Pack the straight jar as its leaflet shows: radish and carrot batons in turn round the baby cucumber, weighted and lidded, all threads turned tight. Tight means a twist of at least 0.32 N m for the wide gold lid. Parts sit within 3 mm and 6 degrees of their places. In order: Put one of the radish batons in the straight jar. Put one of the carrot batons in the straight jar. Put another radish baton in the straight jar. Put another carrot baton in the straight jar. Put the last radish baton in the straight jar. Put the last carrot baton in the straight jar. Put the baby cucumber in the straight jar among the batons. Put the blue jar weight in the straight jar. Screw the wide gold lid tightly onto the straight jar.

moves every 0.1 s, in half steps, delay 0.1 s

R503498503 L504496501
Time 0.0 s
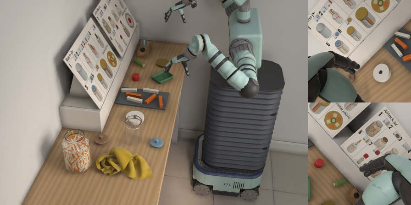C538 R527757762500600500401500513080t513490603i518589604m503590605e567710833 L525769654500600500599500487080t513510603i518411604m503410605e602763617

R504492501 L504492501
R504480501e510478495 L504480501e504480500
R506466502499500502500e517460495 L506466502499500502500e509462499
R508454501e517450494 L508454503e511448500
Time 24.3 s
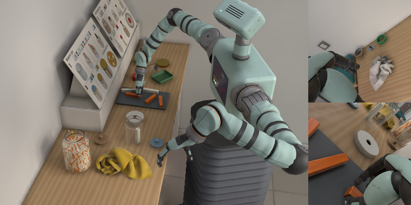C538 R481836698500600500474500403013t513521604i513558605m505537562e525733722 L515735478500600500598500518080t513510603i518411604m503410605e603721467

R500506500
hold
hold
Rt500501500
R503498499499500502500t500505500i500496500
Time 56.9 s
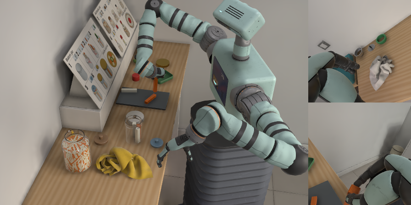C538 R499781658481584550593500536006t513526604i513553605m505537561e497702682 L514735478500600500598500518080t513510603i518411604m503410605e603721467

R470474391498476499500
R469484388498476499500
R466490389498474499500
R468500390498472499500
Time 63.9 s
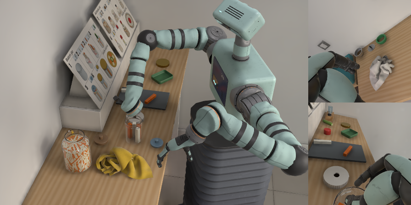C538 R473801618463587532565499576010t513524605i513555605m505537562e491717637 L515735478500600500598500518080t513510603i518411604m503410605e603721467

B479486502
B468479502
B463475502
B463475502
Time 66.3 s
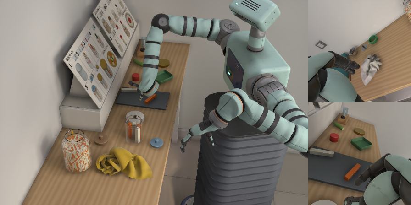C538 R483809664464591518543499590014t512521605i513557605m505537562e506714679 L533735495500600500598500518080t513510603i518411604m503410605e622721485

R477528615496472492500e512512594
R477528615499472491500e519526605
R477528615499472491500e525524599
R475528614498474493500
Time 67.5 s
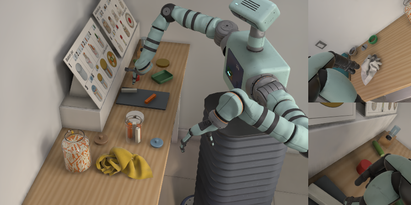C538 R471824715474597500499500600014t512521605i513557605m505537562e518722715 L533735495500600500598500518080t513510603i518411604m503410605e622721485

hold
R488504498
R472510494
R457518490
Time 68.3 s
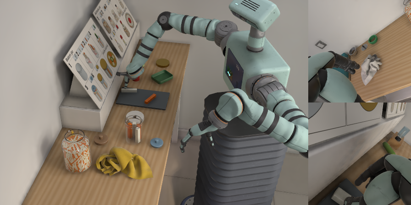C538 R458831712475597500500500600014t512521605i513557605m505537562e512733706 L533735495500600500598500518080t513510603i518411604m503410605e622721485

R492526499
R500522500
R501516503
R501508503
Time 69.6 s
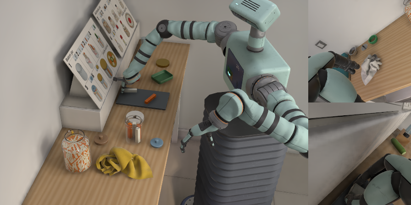C538 R456837711474597499500501600007t513525605i513553606m505537562e512739704 L534735495500600500598500518080t513510603i518411604m503410605e622721485

Rt499502499i500498499
Rm500499499
hold
Ri500499500
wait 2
R506492502501500503500
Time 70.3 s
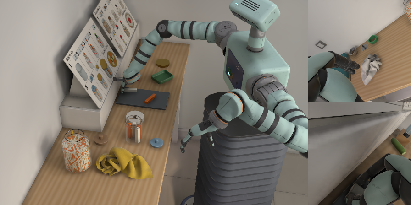C538 R456837711474597499500500600006t513525604i513552605m505536561e512739704 L533735495500600500598500518080t513510603i518411604m503410605e622721485

R508482501500500506500
R510468502498500510500
R515458501500500513500
R517452500501500515500
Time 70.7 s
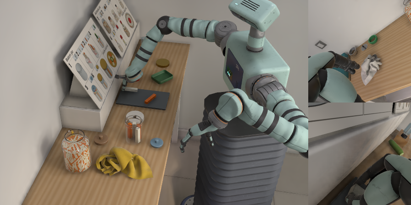C538 R458831711467595499499501600006t512525604i513552606m505536561e513732708 L533735495500600500598500518080t513510603i518411604m503410605e622721485

R517452500501500515500
R516454502499500515500
R516458502499500515500t501502500m500500499
R519462501501502513500
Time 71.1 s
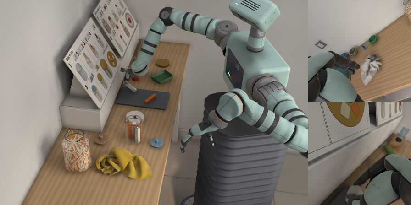C538 R461821711456590499499501600006t512525604i513552606m505536561e516724713 L533735495500600500598500518080t513510603i518411604m503410605e622721485

R517460500500500511500
R515446495500498511500
R515430488501498509500
R513416475500496506500
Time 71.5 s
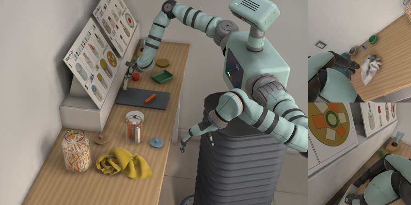C538 R464809710449586499498500600006t513525605i513552606m505536560e520715717 L533735495500600500598500518080t513510603i518411604m503410605e622721485

R513408458499492504500
R518412439499490502500e512438490
R523418421500490500500
R524430406501490498500
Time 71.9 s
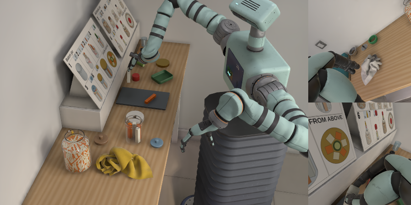C538 R468790697447585495491501600006t513525605i513552606m505536560e523701716 L533735495500600500598500518080t513510603i518411604m503410605e622721485

R527444399501490498500
R528454391500490500500
R531464388500490500500
R532472386501490498500
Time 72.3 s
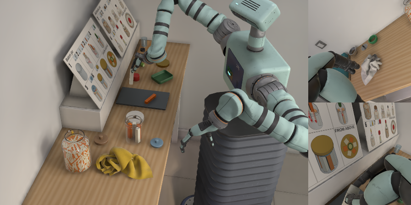C538 R474780673447585491484500599006t513525605i513552606m505536560e519694704 L533735495500600500598500518080t513510603i518411604m503410605e622721485

R532480384501490498500
R532488384501490498500
R532494384498490499500
R532504384498490499500
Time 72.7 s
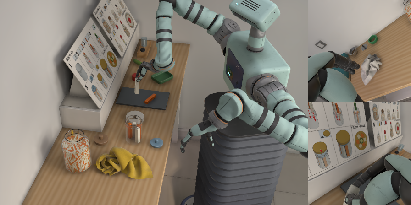C538 R480777650448585489478499597006t513525605i513552606m505536560e515693688 L533735495500600500598500518080t513510603i518411604m503410605e622721485

R531512388498488499500
R529522398498488499500
R526530412498488499500
R519530437498488499500
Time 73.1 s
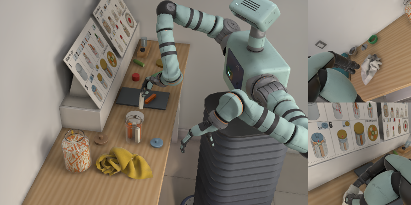C538 R487782624450585484469500595006t513525605i513552606m505536560e511698662 L533735494500600500598500518080t513510603i518411604m503410605e622721485

R515524461498490499500
R509512482
R503502497
hold
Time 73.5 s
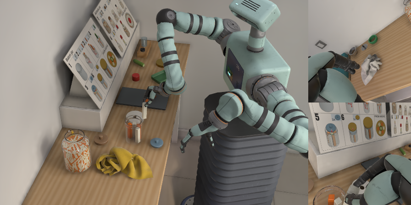C538 R489786618451585481465500594006t513525605i513552606m505536560e511702657 L533735495500600500598500518080t513510603i518411604m503410605e622721485

R501498503500498500500
R499498502
R485498501501500498500
R468498501503502497500
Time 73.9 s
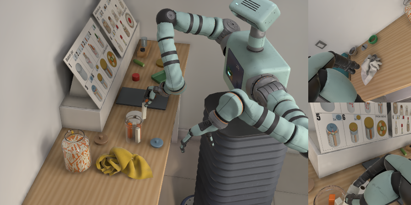C538 R487786617452586481464500593006t513525605i513552606m505536560e511702657 L533735495500600500598500518080t513510603i518411604m503410605e622721485

R451500499504502495500
R441502497504502495500
R444508496504500495500
R455514496504500495500
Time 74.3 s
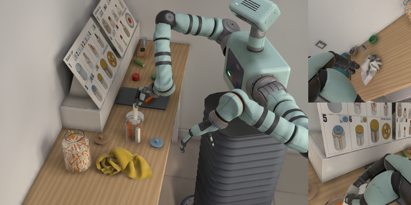C538 R475788616455588485466498594006t513525605i513552606m505536560e510705657 L533735495500600500598500518080t513510603i518411604m503410605e622721485

R471522498
R484528498
R492530499
R496530500
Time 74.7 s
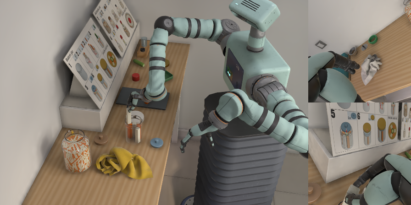C538 R470794615456589486466498594006t513525605i513552606m505536560e509711655 L533735495500600500598500518080t513510603i518411604m503410605e622721485

R499530502
R501532503
R501536503
R503540503
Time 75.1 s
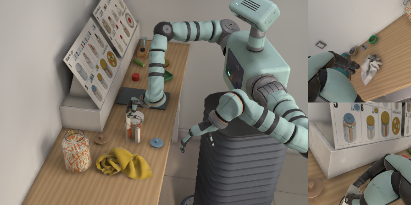C538 R470802615456589486466498594006t513525605i513552606m505536560e509717653 L533735495500600500598500518080t513510603i518411604m503410605e622721485

R503542503498500499500
R503544503e497542501
R503542503
R503536503
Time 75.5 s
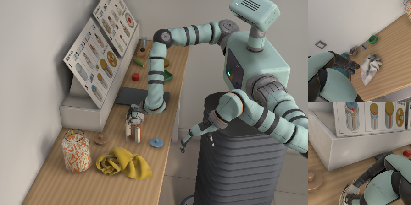C538 R470813615457589486466498594006t513525605i513552606m505536560e508726652 L533735495500600500598500518080t513510603i518411604m503410605e622721485

R503528503
R503520503
R501508503
hold
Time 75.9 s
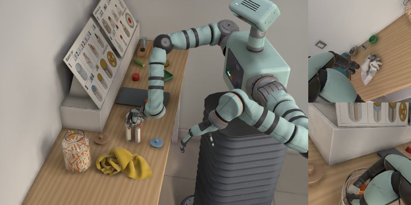C538 R470818615456589486466498594006t513525605i513552606m505536560e508730651 L533735495500600500598500518080t513510603i518411604m503410605e622721485

hold
R501498503
Rt500501500
Ri500499500
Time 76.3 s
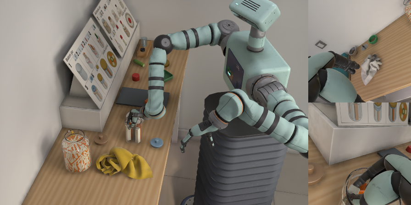C538 R470818615456589486466498594006t513525605i513552606m505536560e508730651 L533735495500600500598500518080t513510603i518411604m503410605e622721485

Rt500499500i500501500
Rt500499500i500502500
Rt500498500i500502500
hold
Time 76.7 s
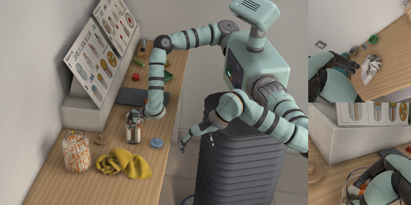C538 R470818615456589486466498594008t513524605i513553606m505536560e508730651 L533735495500600500598500518080t513510603i518411604m503410605e622721485

hold
Ri499503500
hold
Rt500498500
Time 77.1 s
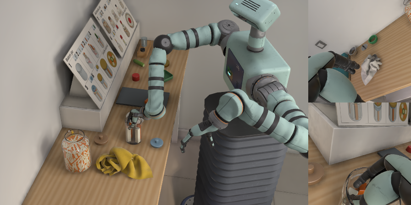C538 R470818615456589486466498594008t513524605i513553605m505536560e508730651 L533735495500600500598500518080t513510603i518411604m503410605e622721485

Ri499503500
hold
Rt501498500i500503500
hold
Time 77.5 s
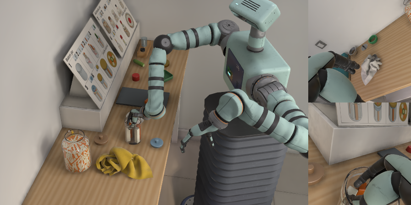C538 R470818615456589486466498594009t513523605i513554605m505536560e508730651 L533735495500600500598500518080t513510603i518411604m503410605e622721485

hold
Ri499504501
R502498505t500497500
hold
hold
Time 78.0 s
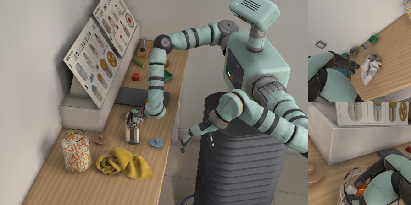C538 R470818616456589486466498594010t514523604i512555606m505536560e508730652 L533735495500600500598500518080t513510603i518411604m503410605e622721485

Rt499497500
hold
R501494503i500502500
R503488503
R505474504t499497501
R508458503i499500500
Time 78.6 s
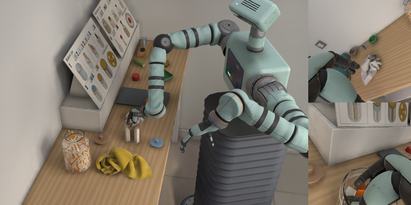C538 R470816616456589486466498594012t513521604i513557606m505536560e508727652 L533735495500600500598500518080t513510603i518411604m503410605e622721485

R511446506500504500500t500503500i500499499m500500501
R514442509501510498500i500498500
R514448514500518496500t500501500i500502500m500500502
R513460522500532494500t500499500i500502500
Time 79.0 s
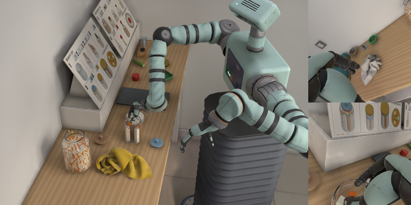C538 R473805617456589488471499596011t513522605i512556606m505536561e508718654 L533735495500600500598500518080t513510603i518411604m503410605e622721485

R513476533501544492500
R515490540502554490500
R517498547500558489500
R519500554498560489500
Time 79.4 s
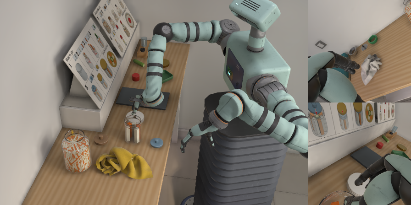C538 R476801625461592503506500600013t513521605i513558605m505536562e508718656 L533735495500600500598500518080t513510603i518411604m503410605e622721485

R520500561498560489500
R521502565495560490500e490518550
R521504570495560490500e492520563
R524506573493558489500e493520570
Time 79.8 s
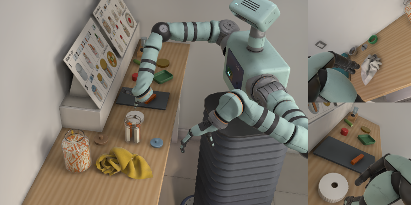C538 R480802638473595515550500587013t513521605i513558605m505536562e506721667 L533735495500600500598500518080t513510603i518411604m503410605e622721485

R524508573493558491500e498520576
R524510575492560493500
R525512575492560493500
R525514577489560494500
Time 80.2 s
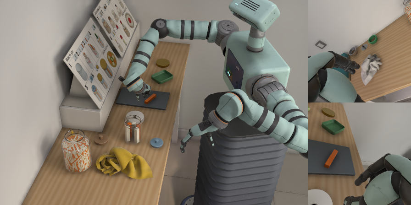C538 R486804654487597519583500556013t513521605i513558605m505536562e506726686 L533735495500600500598500518080t513510603i518411604m503410605e622721485

R525516575489558496500
R526520574491558497500
R523524570490558498500
R522526568487558500500
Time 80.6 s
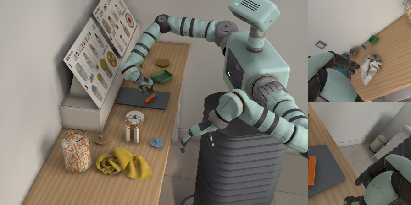C538 R491809670498599515599501513013t513521605i513558605m505536562e513731707 L533735495500600500598500518080t513510603i518411604m503410605e622721485

R521530563487560500500
R519534558489560502500
R517536551490556503500
R516536544492552505500
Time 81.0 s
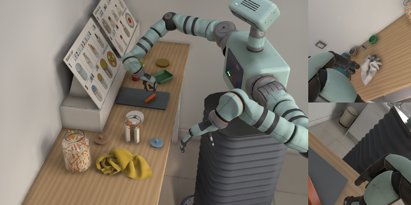C538 R495817684502600506595500468013t513521605i513558605m505536562e523737723 L533735495500600500598500518080t513510603i518411604m503410605e622721485

R513532535492544505500
R511524523494534504500
R506514513497520503500
R503504503497508501500
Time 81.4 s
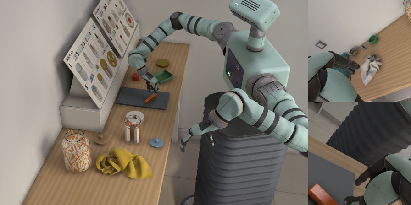C538 R498824690500600501581501441013t513521605i513558605m505536562e530740729 L533735495500600500598500518080t513510603i518411604m503410605e622721485

R502498501
hold
hold
hold
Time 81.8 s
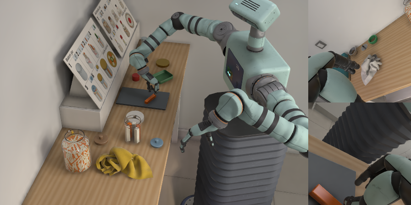C538 R497824690500600500579500439013t513521605i513558605m505536562e530740730 L533735495500600500598500518080t513510603i518411604m503410605e622721485

hold
R503498499
hold
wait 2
R506504513
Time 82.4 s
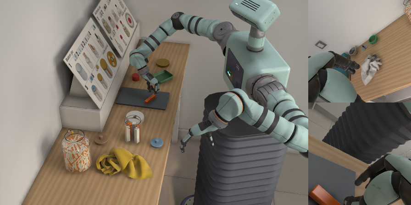C538 R498824690500600500580500439013t513521605i513558605m505536562e530740730 L533735495500600500598500518080t513510603i518411604m503410605e622721485

R508514524500498500500
R510522536
R511526540500498500500
R508526535
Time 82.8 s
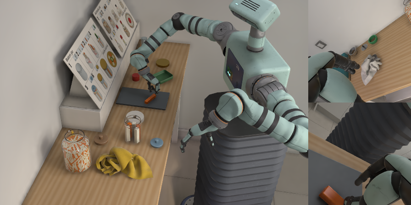C538 R499828696500600500580500440013t513521605i513558605m505536562e532742731 L533735495500600500598500518080t513510603i518411604m503410605e622721485

R508526524
R506526513
R503526503
R502520501500500500500
